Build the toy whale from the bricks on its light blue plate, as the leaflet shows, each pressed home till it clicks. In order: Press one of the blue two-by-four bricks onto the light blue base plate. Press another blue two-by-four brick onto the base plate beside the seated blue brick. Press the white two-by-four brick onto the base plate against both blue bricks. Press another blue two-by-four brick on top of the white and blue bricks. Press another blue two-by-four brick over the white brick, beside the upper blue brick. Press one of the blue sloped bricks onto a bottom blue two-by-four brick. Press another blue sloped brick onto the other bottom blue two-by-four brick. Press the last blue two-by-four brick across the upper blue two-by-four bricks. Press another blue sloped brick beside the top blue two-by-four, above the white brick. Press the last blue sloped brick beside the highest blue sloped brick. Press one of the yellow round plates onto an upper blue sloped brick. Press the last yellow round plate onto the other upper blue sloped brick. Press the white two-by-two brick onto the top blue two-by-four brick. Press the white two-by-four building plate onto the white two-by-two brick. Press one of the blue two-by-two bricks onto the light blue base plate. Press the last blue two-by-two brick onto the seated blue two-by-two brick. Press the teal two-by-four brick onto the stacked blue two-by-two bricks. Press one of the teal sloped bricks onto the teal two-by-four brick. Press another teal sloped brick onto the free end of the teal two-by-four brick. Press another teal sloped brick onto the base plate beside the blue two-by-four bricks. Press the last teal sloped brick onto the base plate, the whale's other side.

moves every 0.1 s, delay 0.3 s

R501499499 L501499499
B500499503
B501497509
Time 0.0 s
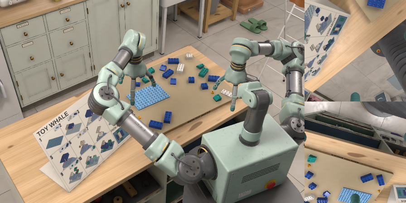C544 R584776549500600500408500460142t500418647i571541647m429541647e646739571 L482767547500600500592500540142t500582647i571459647m429459647e459722482

B502495519
B503492529
B503489539
B504486548
B505484557
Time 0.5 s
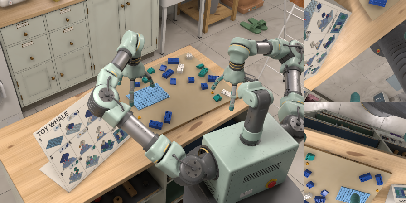C544 R581776550500600500410500456142t500418647i571541647m429541647e642739575 L479767544500600500590500544142t500582647i571459647m429459647e459722477

B507482565
B507480572
R500499499 B508478577
B508477582
B509476585
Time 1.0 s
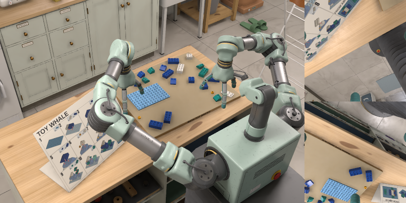C544 R566776554500600500423500437142t500418647i571541647m429541647e623739590 L468767525500600500577500563142t500582647i571459647m429459647e463722458

B509476588
B510476589
B510476590
B510475588
B509476586
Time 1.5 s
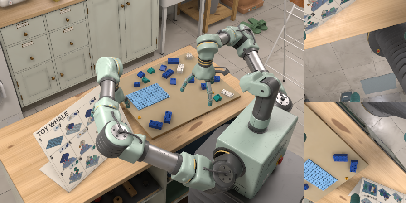C544 R547776554500600500442500419142t500418647i571541647m429541647e590739605 L461767500500600500558500582142t500582647i571459647m429459647e475722432

B508477582
B508479578
B507480572
B506482565
B505484558
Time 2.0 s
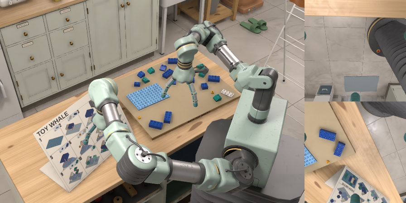C544 R528776549500600500468500405142t500418647i571541647m429541647e554739610 L461767472500600500532500595142t500582647i571459647m429459647e494722411

B505486550
B504488541
B503491530
B502494520
B501497511
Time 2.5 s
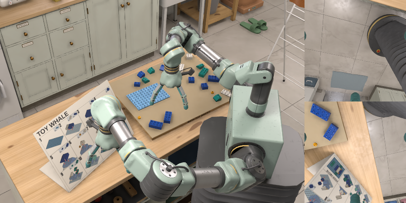C544 R516776542500600500487500401142t500418647i571541647m429541647e530739607 L465767454500600500513500599142t500582647i571459647m429459647e509722400

hold
hold
hold
hold
hold
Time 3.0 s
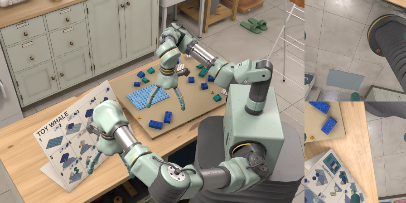C544 R514776541500600500491500400142t500418647i571541647m429541647e525739606 L466767450500600500509500600142t500582647i571459647m429459647e513722399

R500503502500498500500t500506500i495497500m505497500
R499507503500497500500t500512500i490494500m510494500
R499510505500495500500t500511500i490494500m510494500
R499511505500495500500t500509499i491495499m509495499
R498512506500492500500t500506500i491495500m509495500
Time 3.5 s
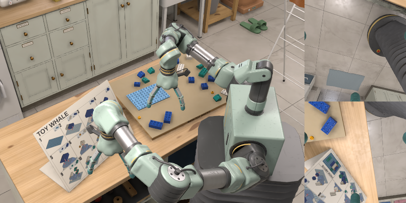C544 R514777541500600500492500400135t500425647i565538647m435538647e525740606 L466767450500600500509500600142t500582647i571459647m429459647e513722399

R497515507500490500500t500505500i490495500m510495500
R495519509500487501500t500506500i490494500m510494500
R495521510500486501500t500507500i490494500m510494500
R495521510500484500500t500508500i490494500m510494500
R495521510500483500500t500508500i490494500m510494500
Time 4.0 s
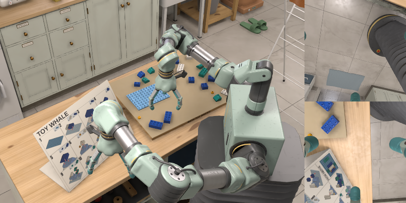C544 R512783544500600500505500400104t500437647i550529647m450529647e527744609 L466767450500600500509500600142t500582647i571459647m429459647e513722399

R495522510500482500500t500508500i490494500m510494500
R495522510500481501500t500508500i490494500m510494500
R495522510500480500500t500508500i490494500m510494500
R495522510500480500500t500511500i495497500m505497500
R495522509500480500500t500512500i496498500m504498500
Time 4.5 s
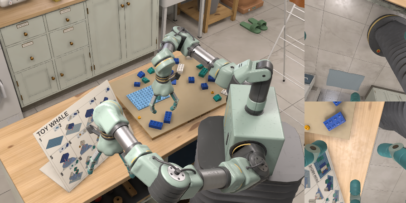C544 R509795549500600500534500406069t500451647i534519647m466519647e530749614 L466767451500600500509500600142t500582647i571459647m429459647e513722399

R495521509500480501500t500512500
R495521509500480501500t500506499i489494497m511494497
R495520510500480500500t500503500i499500500m501500500
R495522510500480500500t500502500i502501500m498501500
R495522510500480500500
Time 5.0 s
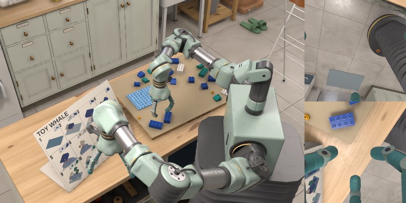C544 R506805553500600500561500421045t500466646i524514646m476514646e533754617 L466767451500600500509500600142t500582647i571459647m429459647e513722399

R495523510500480501500t500501500
R495522510500480500500
R495522510500481500500
R494522510500483500500
R494521510500485501500
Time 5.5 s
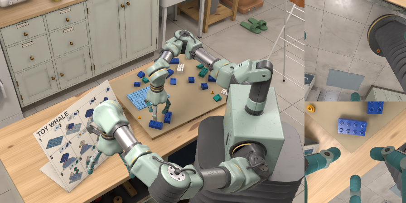C544 R504814557500600500581499441050t500467647i528517646m472517646e535758620 L466767451500600500509500600142t500582647i571459647m429459647e513722399

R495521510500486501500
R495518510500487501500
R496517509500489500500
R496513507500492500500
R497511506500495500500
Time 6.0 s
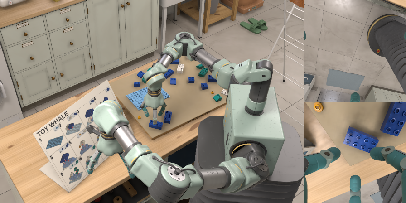C544 R500825562500600500593500464050t500467647i529517646m471517646e538762622 L466767451500600500509500600142t500582647i571459647m429459647e513722399

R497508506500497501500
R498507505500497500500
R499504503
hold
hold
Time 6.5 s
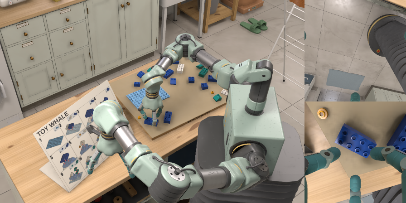C544 R499830565500600500596499471050t500467647i529517646m471517646e539764623 L466767451500600500509500600142t500582647i571459647m429459647e513722399

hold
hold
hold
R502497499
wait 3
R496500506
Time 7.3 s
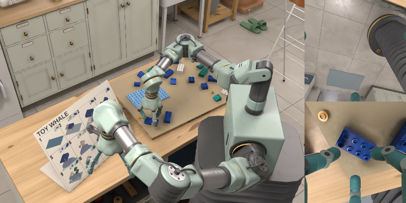C544 R499830565501600500596499471050t500467647i529517646m471517646e539764623 L466767451500600500509500600142t500582647i571459647m429459647e513722399

R491503512501501501500
R488508515
R489513513
R493517508500501500500
R497517504
R501511500
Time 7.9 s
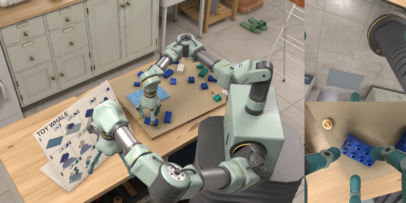C544 R496832569500600500596500471050t500467647i529517646m471517646e540765623 L466767451500600500509500600142t500582647i571459647m429459647e513722399

hold
hold
R501499499
hold
hold
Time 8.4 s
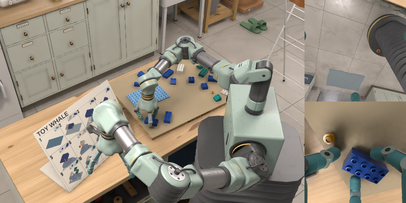C544 R494837571500600500595500470050t500467647i529517646m471517646e540768623 L466767451500600500509500600142t500582647i571459647m429459647e513722399

hold
Rt500508500i493496500m507496500
R502498500500500501500t500502500i499499500m501499500
Rt500505498i494496498m506496498
Rt500505500i496498500m504498500
R501499499501500501500t500504501
Rt500503501i497499501m502499501
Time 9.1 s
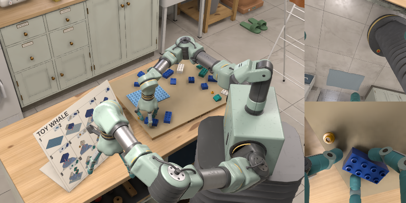C544 R494837571499600500595501470042t500471646i525514646m475514646e540768624 L466767451500600500509500600142t500582647i571459647m429459647e513722399

Rt500501500i499499500m501499500
Rt500504498i493496497m506496497
R501499500499500499500t500508497i488494495m512494495
R501497500t500509496i487493494m513493494
R500490504
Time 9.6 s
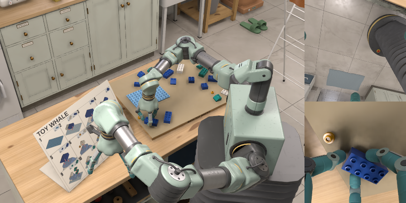C544 R494837571499600501595502470033t500477646i522512646m477512646e540768623 L466767451500600500509500600142t500582647i571459647m429459647e513722399

R498482510500498500500t500507497
R493479526500492500500
R489482542500483500500m513495495
R485489558500473500500
R483493566500464500500
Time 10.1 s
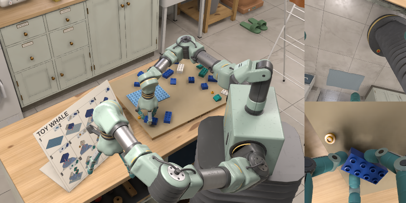C544 R493833574499600500596500473030t500479645i521511646m478511646e542765625 L466767451500600500509500600142t500582647i571459647m429459647e513722399

R481496569501459500500
R481497569501457500500
R483499564501462500500
R485501558500468500500
R489504544501479501500i487495495
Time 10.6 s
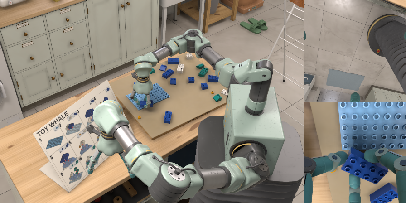C544 R486830599500600500599500517030t500479645i521511646m479511646e550761630 L466767451500600500509500600142t500582647i571459647m429459647e513722399

R492506531501487501500
R497505515
R499502506
hold
hold
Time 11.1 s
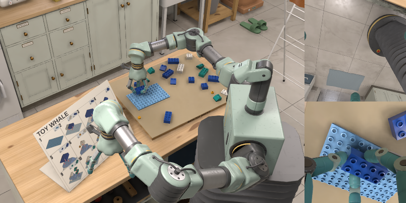C544 R480832621500600500585500552030t500479645i521511646m479511646e549761629 L466767451500600500509500600142t500582647i571459647m429459647e513722399

hold
hold
R505496493
R510495488
R514497483501499499500
R515500483
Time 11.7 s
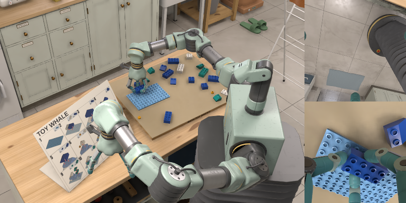C544 R480833622500600500585500553030t500479645i521511646m479511646e550761630 L466767451500600500509500600142t500582647i571459647m429459647e513722399

R510501488
hold
R501499498
hold
hold
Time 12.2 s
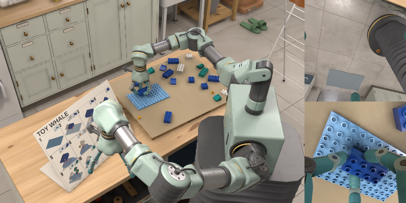C544 R484833616500600501584499554030t500479645i521511646m479511646e552761631 L466767451500600500509500600142t500582647i571459647m429459647e513722399

R502502499i487496495
R502506499500501501500
R502507499
R501504500
R500500499
hold
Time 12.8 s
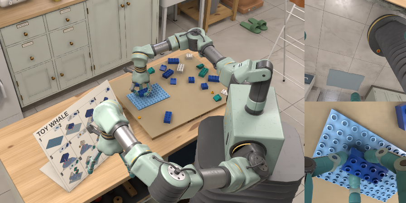C544 R484834616500600501585499553030t500479645i521512646m479511646e552762631 L466767451500600500509500600142t500582647i571459647m429459647e513722399

R501499498
R502500498
R503500499
hold
hold
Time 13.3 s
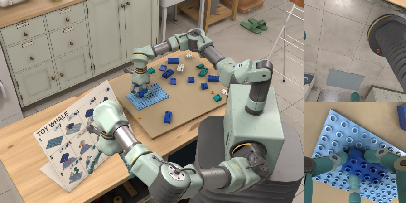C544 R484835616500600501585500553030t500479645i521512646m479511646e552762631 L466767451500600500509500600142t500582647i571459647m429459647e513722399

R501501499
hold
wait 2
Rt500503499i493498498m507497498
R501500499t500501500i499500500m501500500
Rt500498500i501501500m499501500
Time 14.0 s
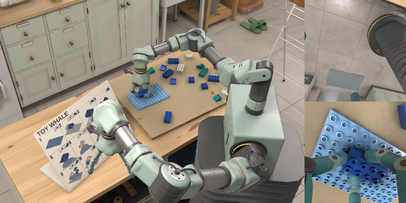C544 R484835616500600501585500553032t500479645i522512646m478512646e552762631 L466767451500600500509500600142t500582647i571459647m429459647e513722399

Rt500497500i502501500m498501500
Rt500496500i503502500m497502500
Rt500492500i506504500m494504500
Rt500492501i505503500
Rm497502500
Rt500497501
hold
Rt500499500
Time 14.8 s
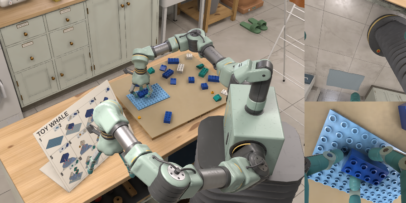C544 R484836616500600501585500553047t500470646i528516646m472516646e552762631 L466767451500600500509500600142t500582647i571459647m429459647e513722399

R501497499
hold
R501497499
R501496499
R501494499
R501488499499500501500
R502480500498500502500
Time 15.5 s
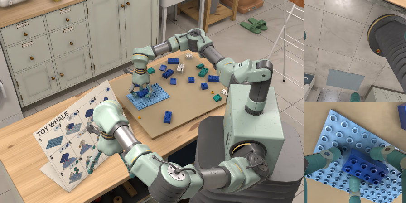C544 R484835616500600501585500553049t500467646i529516646m472516646e552762631 L466767451500600500509500600142t500582647i571459647m429459647e513722399

R505476503496500505500
R510479507494500509500
R512487507494500509500
R509494505
hold
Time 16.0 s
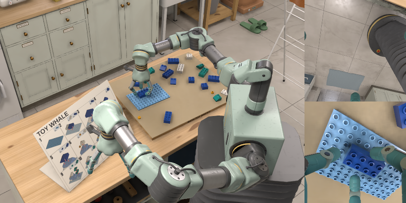C544 R485828617495600497585506553049t500467646i529516646m472516646e558760633 L466767451500600500509500600142t500582647i571459647m429459647e513722399

hold
hold
hold
hold
hold
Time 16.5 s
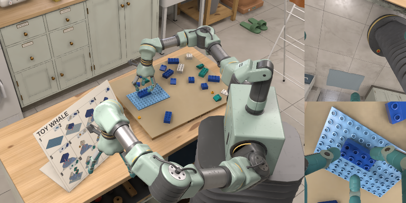C544 R487827618490599493584512553049t500467646i529516646m472516646e562761635 L466767451500600500509500600142t500582647i571459647m429459647e513722399

R502498499
R502498499
hold
hold
R501499499500507500500t500508500i493497500m507497500
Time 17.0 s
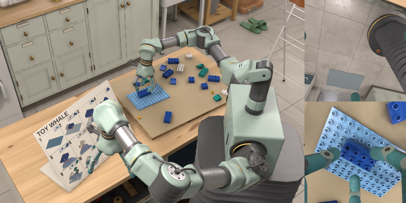C544 R487827618490599493584512553049t500467646i529516646m472516646e563761635 L466767451500600500509500600142t500582647i571459647m429459647e513722399

R501500499500514500500t500511500i490495500m510495500
R501501499500520500500t500511500i490495500m510495500
R501502498500521500500t500512500i490494500m510494500e498500499
R500501498500521501500t500502499i497498499m503498499
R500500498500521501500t500511495i486492493m514492493
R501500499500521500500t500503500i496498500m504498500
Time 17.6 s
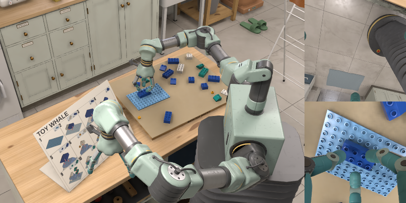C544 R487828618489599495593512535025t500481646i518511646m482510646e563762635 L466767451500600500509500600142t500582647i571459647m429459647e513722399

R501501499500521500500t500501502i500500502m500500502
R501501499500521500500t500497502i503502503
R500501498500521500500t500510495i488493493m512493493
R501501498500521500500t500501500i499499500m501500500
R501501498500520500500t500505498i493496496m507496496
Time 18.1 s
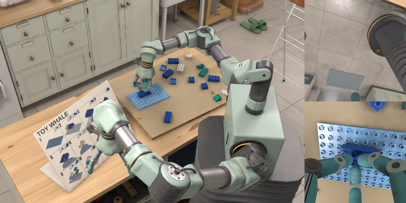C544 R487829618488599499599512507013t500485646i512507646m488507646e563762635 L466767451500600500509500600142t500582647i571459647m429459647e513722399

R501502499500514500500t500510495i487493492m513493492
R501503499t500497502i504503503m496502503
R501504499i506504504
R501505499
R501509499m495503502
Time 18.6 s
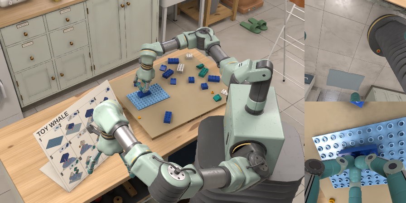C544 R487830618488599502597512478000t500491644i506503643m493503643e562763635 L466767451500600500509500600142t500582647i571459647m429459647e513722399

R501515499i505503503m494503503
R501519499m493504504
R502521500i507505504m491505505
Ri508506505m489506506
Rt500498501i510507506m488507507
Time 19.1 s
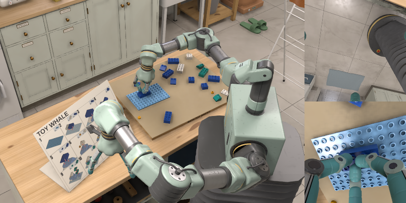C544 R487832618487599502597513478004t500487646i508504644m493504643e562764635 L467767450500600500509500600142t500582647i571459647m429459647e512722399

R501512501i511508507m486508508
R502505501500499498500t500497501i512509507m485509508
R502498500i513510508m484510509
R502492500t500496502i515510508m482510509
R503486499i515509507m481509508
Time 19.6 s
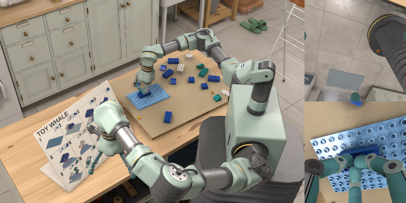C544 R487832618487599502597513478002t500488646i507504643m494504643e561764635 L467768450500600500509500600142t500582647i571459647m429459647e512722399

R504483499t500500501i513507505m483508507
R504486499t500502499m495502501
Ri495496498m508495497
Ri491494496m511494495
Rm509495496
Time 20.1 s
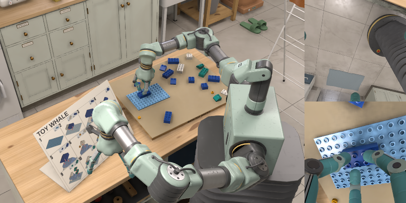C544 R487828618488599502597512479029t500485648i521513651m476513652e562762635 L466767451500600500509500600142t500582647i571459647m429459647e513722399

Ri495497497
hold
hold
R504498506500502500500t500491500i507504500m493504500
R507498513500504500500t500483500i515508500m486508500
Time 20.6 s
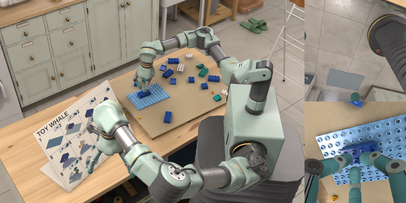C544 R487827618488599502597512479012t500486646i512507647m487507647e562762635 L466767451500600500509500600142t500582647i571459647m429459647e513722399

R512499522500508500500t500477500i521512500m480512500
R515499527500510500500t500475500i523513500m477514500
R518499534500514500500t500479500i520511500m480512500
R519498538501516500500
R521499542501520500500
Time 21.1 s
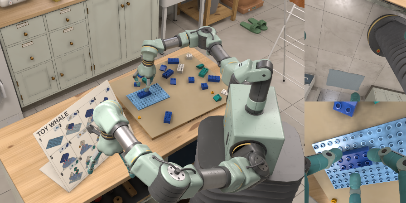C544 R491827626488599503594512470066t500458647i535520647m465520647e566762636 L466767451500600500509500600142t500582647i571459647m429459647e513722399

R522499545501522501500
R523499546500525501500
R523498547501527501500
R524498546501528500500
R524498546501528500500
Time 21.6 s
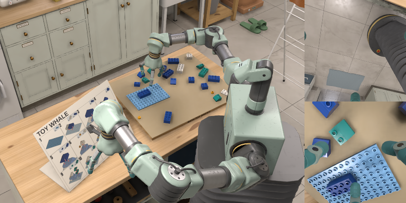C544 R500827646489599507580513441086t500449647i544525647m456526647e576763639 L466767451500600500509500600142t500582647i571459647m429459647e513722399

R524499546500528500500
R523499546500529500500
R523499547501529500500
R523498546501528500500
R523498546501526500500
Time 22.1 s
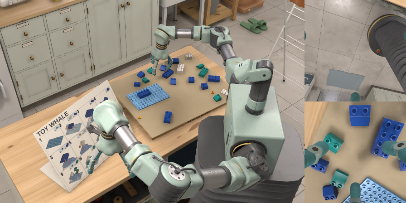C544 R509827665493599511551513415086t500449647i544525647m456526647e581764640 L466767451500600500509500600142t500582647i571459647m429459647e513722399

R523498546501524500500e488497498 Le499501502
R522499544501521500500
R520500541501518500500
R518502535501514500500
R516503530501511500500
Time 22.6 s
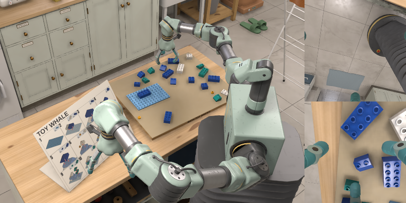C544 R520828688498599513511513401086t500449647i544525647m456526647e579763639 L466767451500600500509500600142t500582647i571459647m429459647e513722399

R513504524501508500500
R510505517501505500500
R506504509
hold
hold
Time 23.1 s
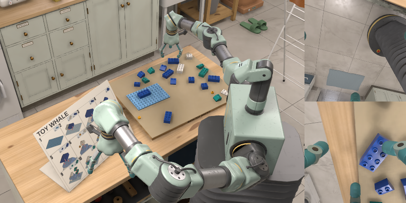C544 R525830700500599513497513401086t500449647i544525647m456526647e570765638 L466767451500600500509500600142t500582647i571459647m429459647e513722399

hold
hold
hold
R501497498
R500497497
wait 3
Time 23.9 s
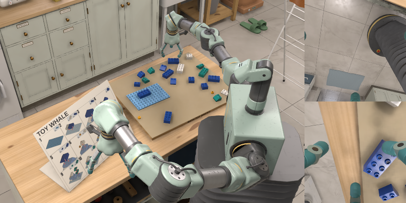C544 R525830701500599514497514401086t500449647i544525647m456526647e569765637 L466767451500600500509500600142t500582647i571459647m429459647e513722399

R505498495500499500500
R508498490500497500500
R511499487
R510499487500498500500
R507498491
hold
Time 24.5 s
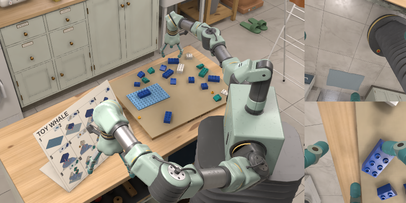C544 R526830699500599514499514401086t500449647i544525647m456526647e575764639 L466767451500600500509500600142t500582647i571459647m429459647e513722399

R501498498
hold
hold
R501505499500499500500
R501511499
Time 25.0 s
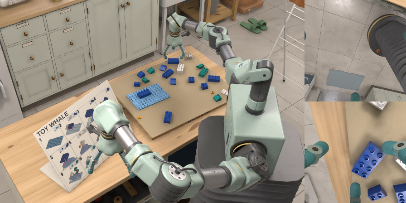C544 R528831697500599514500514401086t500449647i544525647m456526647e579764639 L466767451500600500509500600142t500582647i571459647m429459647e513722399

R501515498
R501513498
R501508498
hold
hold
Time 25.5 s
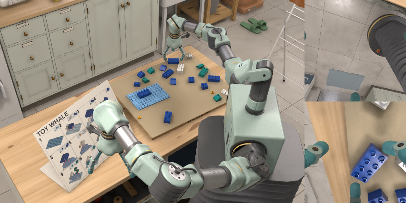C544 R528835697500599514501514401086t500449647i544525647m456526647e578766639 L466767451500600500509500600142t500582647i571459647m429459647e513722399

hold
Rt500504500i496498500m504498500
Rt500505500m504497500
R501498499501500500500t500505500i496498500m504497500
Rt500505500i496498500m504497500
Rt500505500i496498500m504498500
